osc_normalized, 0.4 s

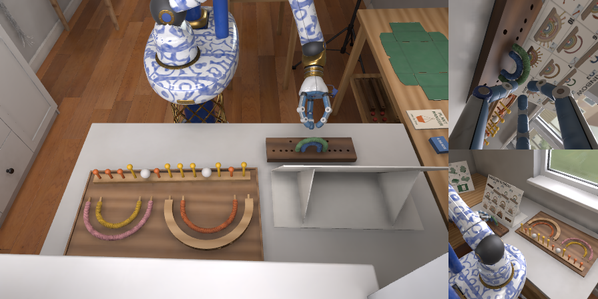R 308 453 112, 85 -3 -52, 52 -2 86, 20, tips 0 -19 147, 15 8 145, -15 8 145. Base. Camera 939 229 836, -59 -6 -81, -4 100 -4

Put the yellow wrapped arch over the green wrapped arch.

[0.041, -0.441, 0.261, 0.030, 0.277, -0.292, 0.69, 0.000, 0.000, 0.000, 0.006, 0.000, 0.002, 0.000, 0.000, 0.000, 0.000, 0.000, 0.000]
